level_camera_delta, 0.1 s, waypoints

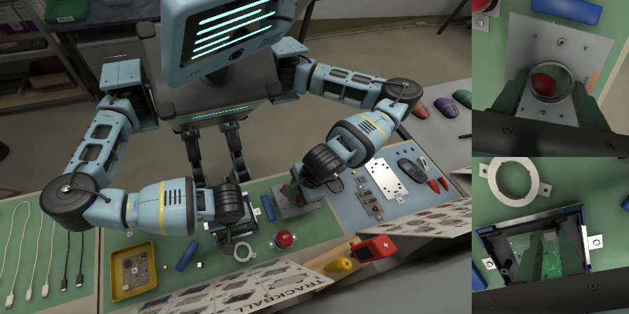R -5 687 171, 0 100 -2, -96 0 -27, 21. L 211 659 267, -3 100 1, -28 -2 96, 57. Base. Camera 727, 2 85 52, 100 -3 0

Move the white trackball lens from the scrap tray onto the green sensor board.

R486476494501500500511 L500500500500500500488 B500500500
